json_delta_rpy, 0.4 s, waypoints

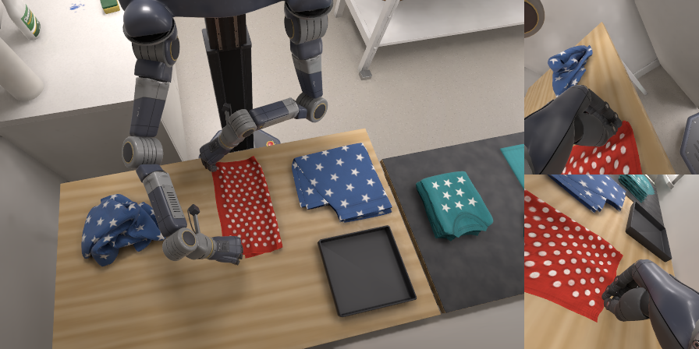R 589 -133 851, 0 0 -100, 14 99 0, 0, tips 14 44 123, 22 52 126, 4 49 125, -13 51 121, -28 53 109. L 265 -134 852, 0 0 -100, -9 100 0, 0, tips 12 -46 123, 22 -49 125, 3 -52 126, -12 -51 122, -28 -53 109. Base. Camera 781 -87 1852, -39 10 -92, 22 97 1

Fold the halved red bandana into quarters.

{"right": {"position": {"x": -0.7, "y": -0.1, "z": -1.4}, "grip": 0.05, "thumb": {"thumb_x": 0.0, "thumb_y": -9.6, "thumb_z": 0.7}, "index": {"index_x": 0.2, "index_y": 8.0, "index_z": 1.0}, "middle": {"middle_x": -0.8, "middle_y": 11.0, "middle_z": 1.2}, "ring": {"ring_x": 0.0, "ring_y": 8.5, "ring_z": 1.0}, "little": {"little_x": -0.5, "little_y": 9.0, "little_z": 1.0}}, "left": {"position": {"x": 2.5, "y": 0.9, "z": -1.1}, "rotation": {"roll": -0.1, "pitch": 0.5, "yaw": -0.5}, "grip": 0.05, "thumb": {"thumb_x": 1.2, "thumb_y": 11.9, "thumb_z": 0.7}, "index": {"index_x": 1.2, "index_y": -10.7, "index_z": 1.5}, "middle": {"middle_x": -0.4, "middle_y": -7.6, "middle_z": 0.5}, "ring": {"ring_x": -1.0, "ring_y": -9.6, "ring_z": 1.0}, "little": {"little_x": -1.0, "little_y": -7.5, "little_z": 1.0}}, "base": {"forward": 0.0, "left": 0.1, "turn_left": 0.0}}
